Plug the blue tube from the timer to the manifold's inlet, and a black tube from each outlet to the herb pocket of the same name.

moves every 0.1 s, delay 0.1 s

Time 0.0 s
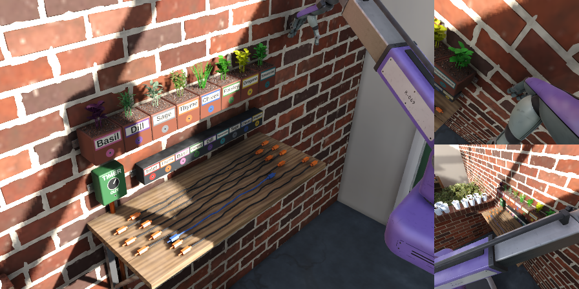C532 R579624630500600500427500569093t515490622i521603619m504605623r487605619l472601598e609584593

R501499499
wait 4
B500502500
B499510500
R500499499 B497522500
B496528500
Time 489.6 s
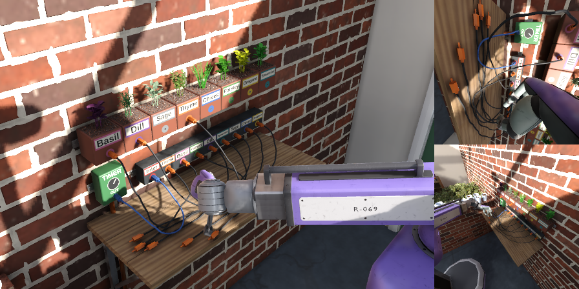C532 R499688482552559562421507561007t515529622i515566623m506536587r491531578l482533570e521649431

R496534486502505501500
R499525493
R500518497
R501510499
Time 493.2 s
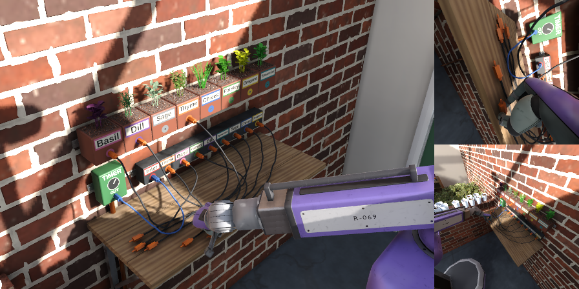C532 R497719477533587537420505560000t515536621i516563622m507532577r492529569l483531561e526665437

R502497507473496520500t501509497i501491498m500499496r500500496
R503498506474497518500t501510497i501490498m500500497l500500498
R503499506476497517500t501506499i501494499m500500497r500500497
R503500506476497515500t500503499i500497499m500501500r500501499l500500502
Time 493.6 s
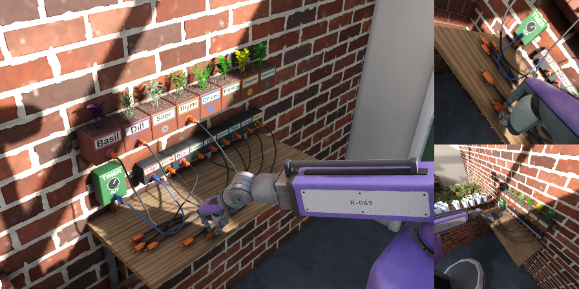C532 R496718478508600504417504555000t515538621i516561622m507532573r492529566l483531558e538660452

R503501505477497514500m500501503r500501501l501500504
R503503505475497515500m500501504r499501502l501500505
R503504504474497515500t500507499i501494499m500501504r499500502
R503505505472497516500
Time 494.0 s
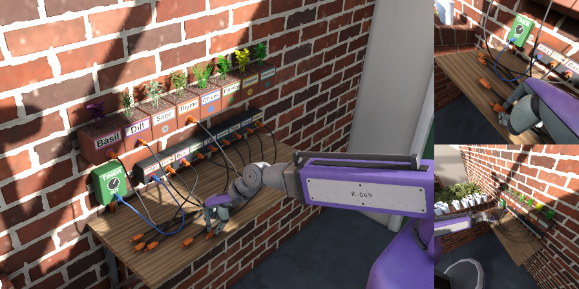C532 R496718479488596473414504551000t515537621i516560622m507533575r492529568l483531560e546662466

R503505505471496515500
R502506504474496514500t500507498m500500501l500500502
R501505502480497510500
R501502501488498506500
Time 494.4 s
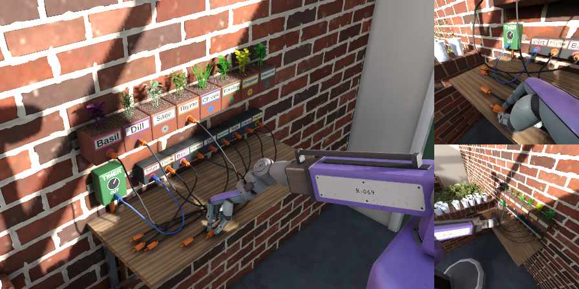C532 R497719480473577442411503546000t517537622i516560622m507533577r492529569l483531562e552671481

R500498500t499509497
R499494500t499512496i501492498m500500499r500500498l501500500
R498491501t499513496i501490497m500500497r500500497l501500499
Ri502490497m500499496r500500496l501500498
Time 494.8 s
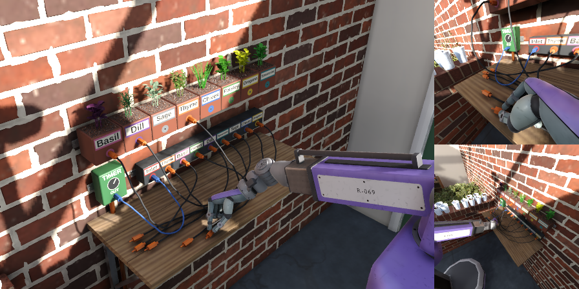C532 R496717480471572437411503545000t516542621i517556621m507533577r492529569l482531562e553674485

R499497501t500508498i501495498
Rt501509497i501494498m500499496r500500497l501500498
Rt499497501i499504501m500500501r500500501l501500502
Rt499500501i499501500m500503512r499502511l500502512
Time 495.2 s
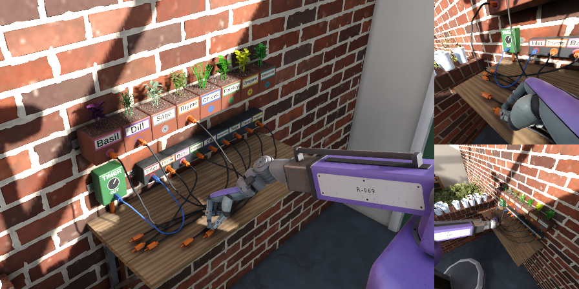C532 R496716481471572437410503544000t516545621i517556621m506533574r492529566l483531559e552672486

hold
R501499500t500497500i500501500
R501492500502500499500t499492500i499505501m500501506l500501502
R501483499504501497500t499489500i499508502l500501501
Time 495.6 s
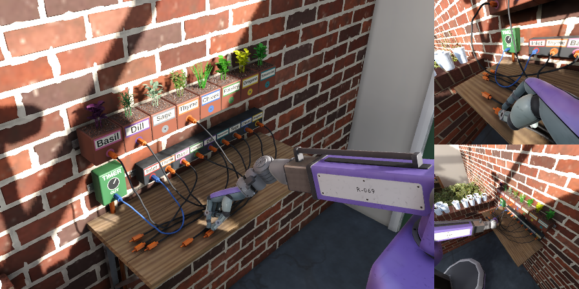C532 R496716481472572437410504544000t517541622i517557621m506536583r491531578l482532570e552672486

R501478497510501493500t499490500i499507501m500501502
R500478495516502489500
R500481494522502486500
R499485494525502484500
